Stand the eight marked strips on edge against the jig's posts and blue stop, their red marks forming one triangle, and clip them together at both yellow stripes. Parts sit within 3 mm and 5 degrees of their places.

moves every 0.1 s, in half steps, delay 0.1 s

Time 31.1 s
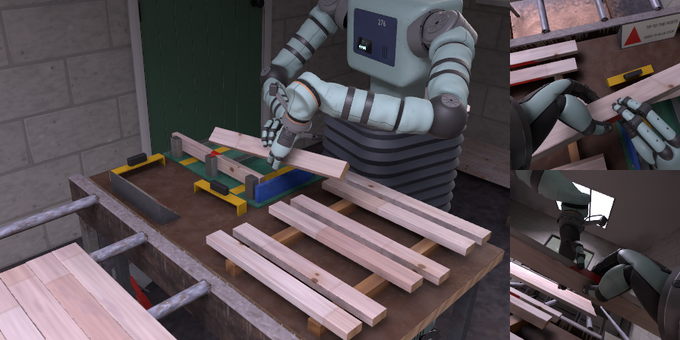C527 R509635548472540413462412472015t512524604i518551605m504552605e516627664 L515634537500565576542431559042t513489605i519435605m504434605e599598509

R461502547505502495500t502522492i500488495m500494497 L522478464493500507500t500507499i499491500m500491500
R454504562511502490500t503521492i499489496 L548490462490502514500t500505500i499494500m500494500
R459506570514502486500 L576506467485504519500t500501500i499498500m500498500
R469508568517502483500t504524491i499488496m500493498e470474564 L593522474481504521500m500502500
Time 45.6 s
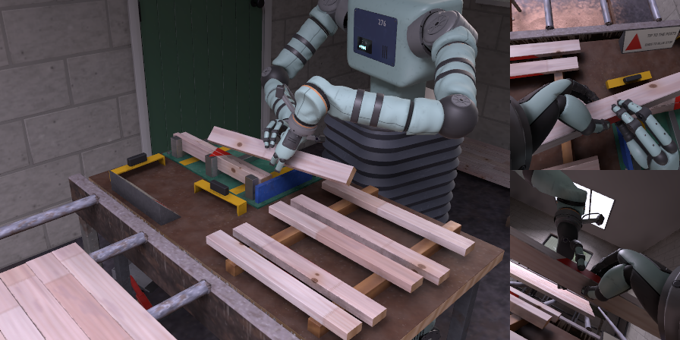C527 R512635546469540414464411472018t513523604i518553605m503553605e517627662 L516636539490561578541431559035t512484604i518437605m503436605e604599508

Rt505537481i499476489m501487494 Lt506460482
Rm501487494
Ri500476489m500486494
Ri499475488m500486493
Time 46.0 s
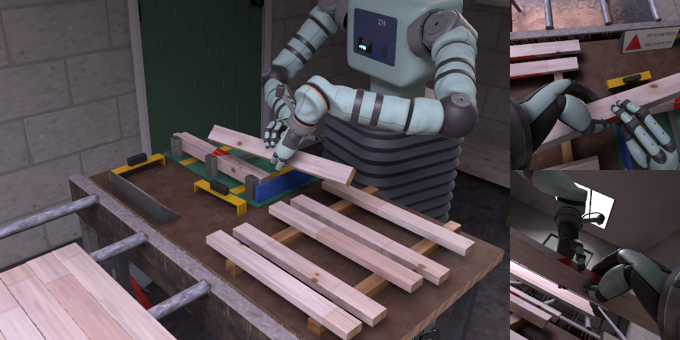C527 R512635546469540414463411472014t513526603i517553605m504553605e517627662 L516636539490561578541431559035t512484604i518437605m503436605e604599508

Rt505533483i499476489
Rt504530487i500479491m500488495 L501498504t504469490i499521495m500511497
R501496504t504527488i499481492m500489495 Lt501489498i500507499m500504499
R499496504t503525490i501482493m500490496 Lt500501500i500499500m500499500
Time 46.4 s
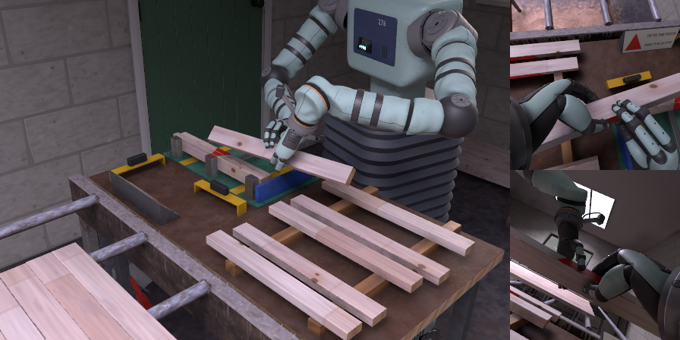C527 R512635546470540414463411472015t513525604i513552605m503552605e517627662 L516636539490561578541431559037t512485605i518436606m503435605e604599508

Rt503523491i504484494m501492496 L499498504i500499500m500499500
R497496507t502522492i503486495m501493497e494494499 L498496502t499501500i500498500m500498500
R487498516t502521493i500487495e488492510 L498484490t500501500i500498500m500498500
R474498529500500498500t502520493i500488496e484494523 L497472472t500505499i500495500m500495500
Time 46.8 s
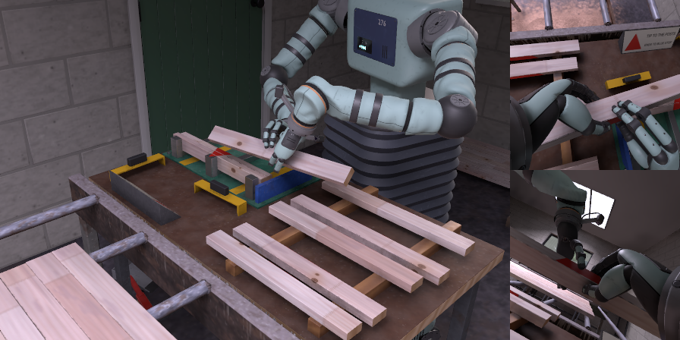C527 R510635548469540414464411472015t513524604i517552605m504552605e516626663 L515635538490561578541431559041t512487605i519434606m503433605e604598508

R461500547503502495500i500489496m500494497e475490545 L496474452492502501500t501509499i499493500m500491500
R454504564509502490500 L495484434485506505500t501506500i499495500m500494500
R460506574514502486500t502522492i499488496m500493497 L498500425477508508500t501502500i499499499m500498500
R466508577519502481500t503524491i499487495e469476572 L501518421471510509500i500501500m500503500
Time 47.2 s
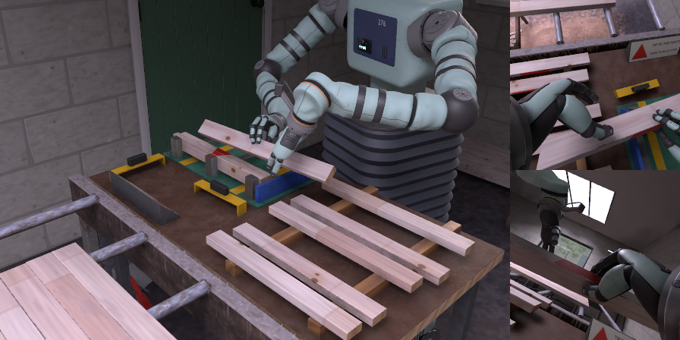C527 R501638562472550418455418465015t512524604i518551605m504552605e510623676 L514633522491570570547441565054t512494604i518429605m503426605e604595506

R472508578521504480500m500492497e469466568 L503526418467510511500t500498500i500501500
R474510577523504478500e472460565 L502528416467510511500
R472510576523502478500e474454565 L502530416467510511500
R470510576523502478500e474448561 L503530418465510512500
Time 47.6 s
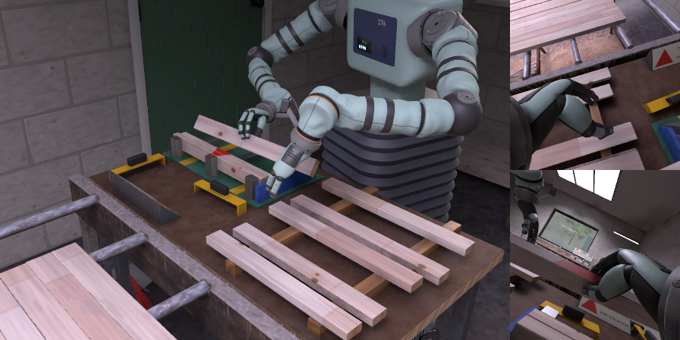C527 R495641577479565427443431455015t512524604i518551605m504552605e504615692 L514640504490583555556459572051t513492604i518429605m503429605e606598507

R470510578523504478500e475442559 L503532418465510510500
R470510578523504478500e479438556 L503532418465510510500
R472510578522504476500e482432552 L505532418465510512500
R472510578524504476500 L505532418465510512500
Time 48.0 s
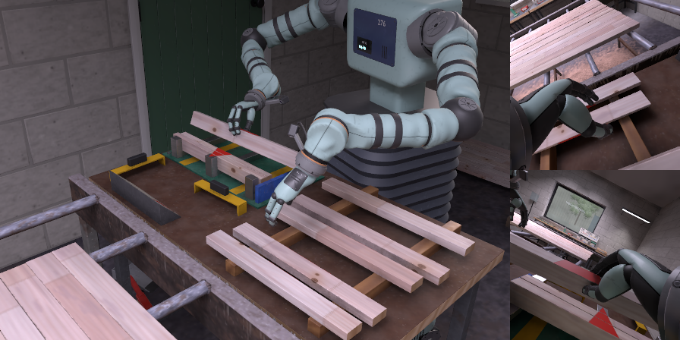C527 R489645597492581442430454445015t512524604i518551605m504552605e500602705 L514648483486594531565485575051t513492604i518429605m503429605e608601508

R470510578525504478500 L505534418467510511500
R470514576523504478500 L503534418467510511500
R473524569521502480500 L501532423467508511500
R478534560517502483500e499460516 L503530433471508509500
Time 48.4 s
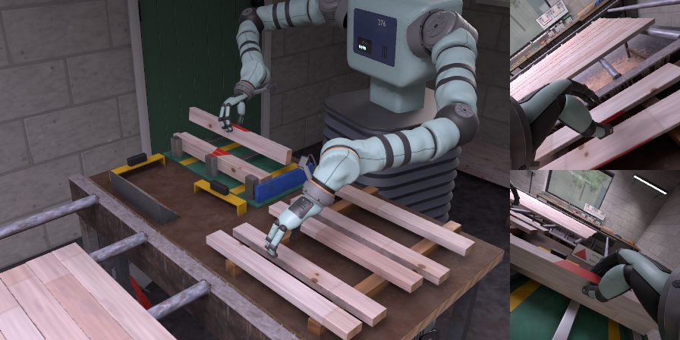C527 R484649611503589454424472441015t512524604i518551605m504552605e499588714 L515655466481597513570504571051t513492604i518429605m503429605e606605510

R485536541511502490500e499482506 L503530455479506508500
R493530521e502506502 L502528475487502504500
R500518510502500500500t504523491i499488495m500493497 L502518489
hold
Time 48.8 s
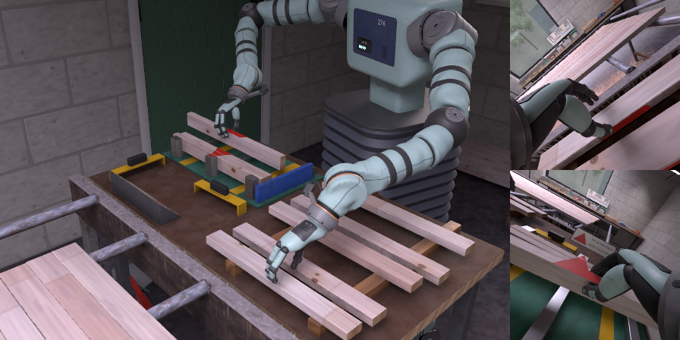C527 R481656617507591459423479440015t512524604i518551605m504552605e499587715 L515662459478598503572514568051t513492604i518429605m503429605e602607512

hold
hold
Rt504525490i499486494
R500496500
L501496504
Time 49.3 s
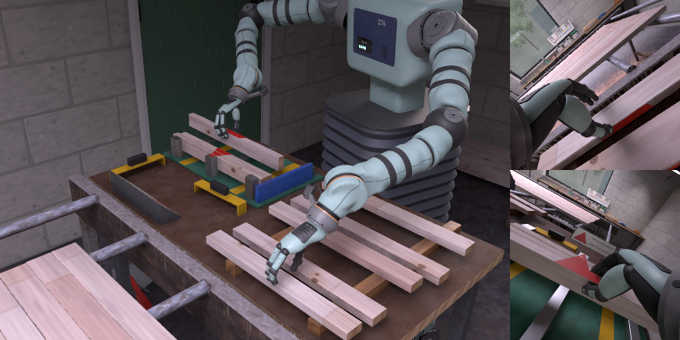C527 R481656617507591459423479440015t513524604i518552605m503552605e499587715 L515662459478598503572514568051t513492604i518429605m503429605e602607512

R502496500i499485494m500492497
Rt503526489 L501496504
hold
hold
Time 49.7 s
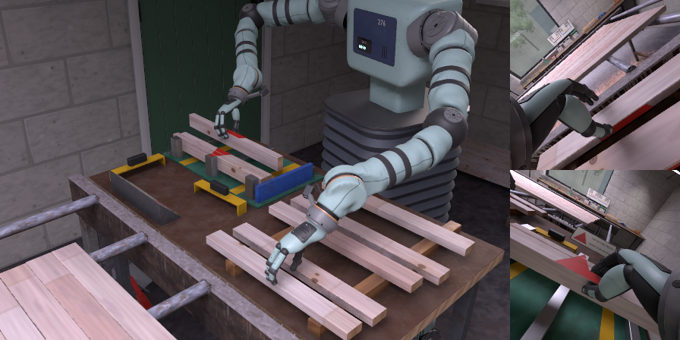C527 R481656617507591459423479440015t513524604i518551605m503552605e499587715 L514662459478598503572514568051t513492604i518429605m503429605e602607512

R502506498500500498500 L501500506
R501516494 L499506508
R499522492498498500500 L499510508
R501524492 L499512506
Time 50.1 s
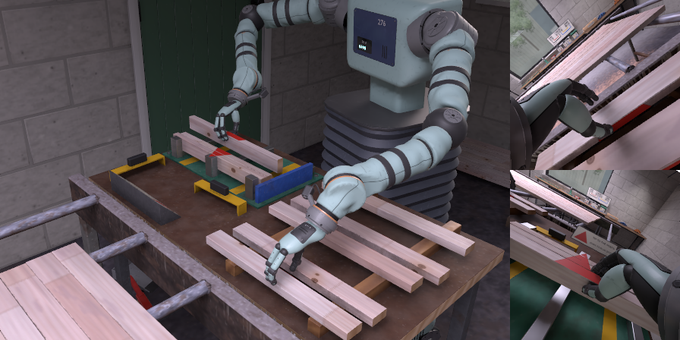C527 R481660615508591459423479440015t513524604i518552605m503552605e499591713 L514664460478598503572514568051t513492604i518429605m503429605e602608513

R505520491498498498500t503525490 L501510506
R505518493 L503508504
R509512492 L503508504
R509508492i499486495m501493497 L501506504
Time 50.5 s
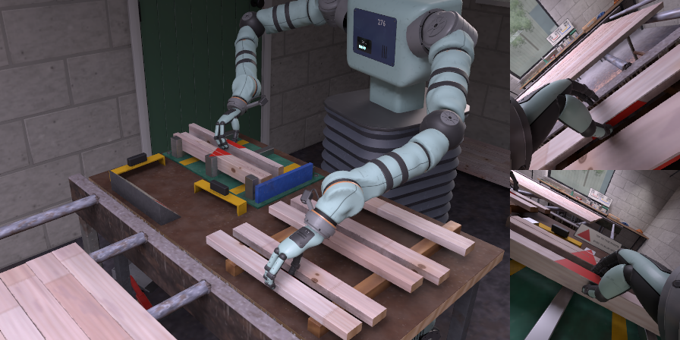C527 R482664613509590458423479439015t513524604i518552605m503552605e500595711 L514666460478598503572514568051t513492604i518429605m503429605e601609513

hold
R504498499
Rt503524491
hold
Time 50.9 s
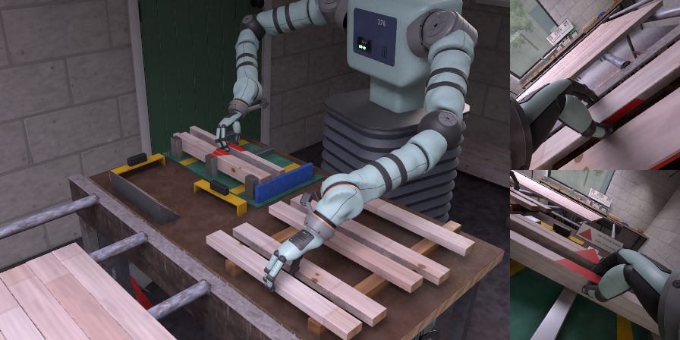C527 R482665613509590458423479440015t513525604i518552605m504552605e500596711 L514667461478598503572514568050t513492604i518429605m503429605e600610514

hold
Rt503523491i499486495
hold
Ri499487495 L504496499
Rt503522492
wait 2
Rt501512497i500493498m500496499 L503502504t500494500i500505500m500505500
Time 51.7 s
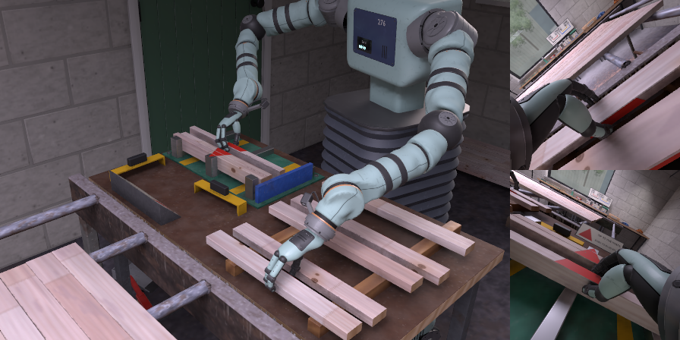C527 R482665612509590458423479440015t513524604i517552605m504552605e500596711 L514667460478598503572514568050t513492604i518429605m503429605e601609514

R504496499500500502500t500501500i500500501m500499500 L505506503
R506496499499502506500t500499500i500501500m500501500 L505504503m500505500
R506494501494504511500t500499500i500502500m500502500 Lt500496500i500505500m500505500
R506492501489508518500t501498499i500502499m500502499 Lt500501500i500505500m500502500
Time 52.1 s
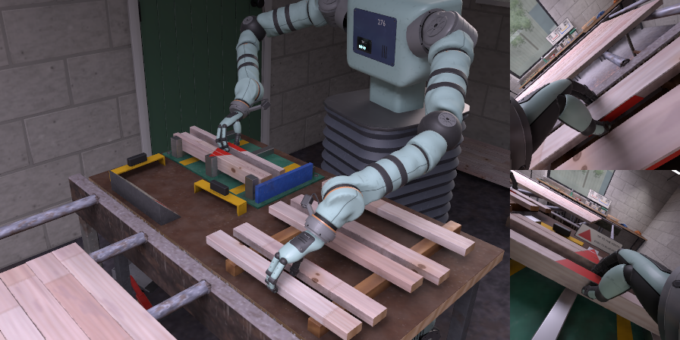C527 R483665612502589455423473442020t512522604i517554605m504554605e501599712 L514669461478598503572514568040t513487604i518435606m503434605e601610514

R506492501488510524500t501498500i500503500m500503500 L502496502i500501500m501500500
R508490501486512527500t501492500i500509500m500509500e533552513 Lt501484498i500509499m501504499
R506490501484512527500t500488500i500514500m500514500e534552511 Lt502468491i499518495m501510497
R504492501486510525500m500512500e532546507 Lt504459485i499526492m500514496
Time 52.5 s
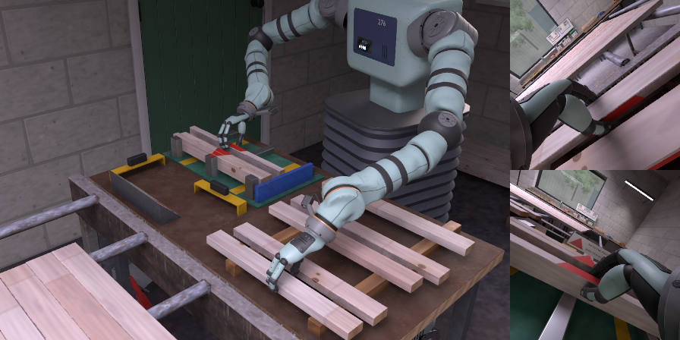C527 R483663612483584448425455451033t513516604i517562605m504562605e508609715 L514669461478598503572514568037t513485604i518436606m504435605e600610514

R504494499489508520500
R494496491494506513500t500498500 Lt504461483i500528490m500516495
R485498480
R484498476
